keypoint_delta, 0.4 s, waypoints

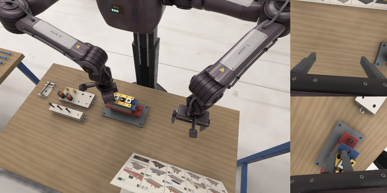R -184 707 384, -1 100 0, -30 -1 95, 15. L 160 684 249, 0 100 0, -95 0 31, 110. Base. Camera 857, -2 87 49, 100 3 0

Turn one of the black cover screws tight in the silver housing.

R500500497513501508489501494 L500500500 B500500500
